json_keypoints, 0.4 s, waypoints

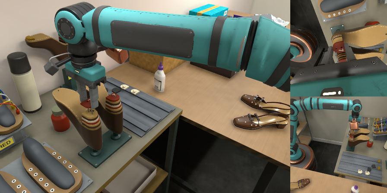R 820 -60 228, 0 0 -100, 96 -29 0, 37. Base. Camera 489 389 622, 27 -77 -57, -93 -35 3
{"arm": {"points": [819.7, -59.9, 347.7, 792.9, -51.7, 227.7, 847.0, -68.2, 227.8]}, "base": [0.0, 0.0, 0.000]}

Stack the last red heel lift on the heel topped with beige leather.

{"arm": {"points": [817.6, -59.1, 343.3, 795.0, -51.9, 223.3, 840.7, -65.8, 223.4]}}
